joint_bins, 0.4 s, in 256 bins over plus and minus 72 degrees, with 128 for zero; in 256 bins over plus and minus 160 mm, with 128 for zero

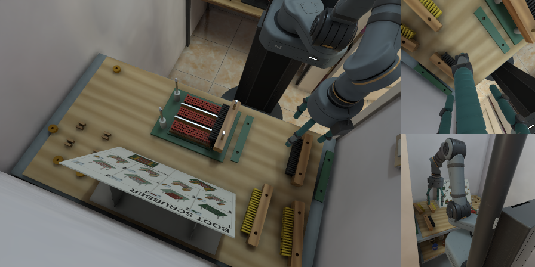R joints -39 35 11 109 -20 72 -16, 486 118 191, -1 -1 -100, -1 -100 1, 95. Torso joints 758. Base. Camera 886 -74 838, -40 -11 -91, -37 93 5

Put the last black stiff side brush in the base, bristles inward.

128 128 128 128 128 128 128 189 128 128 165 128
